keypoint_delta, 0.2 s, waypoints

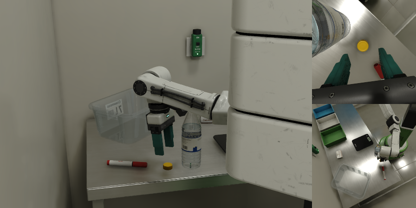R 16 525 1132, 9 99 -6, -48 0 -88, 60. Camera 1499, -1 32 95, 100 2 0

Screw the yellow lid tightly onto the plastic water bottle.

R503515499494501488508501514
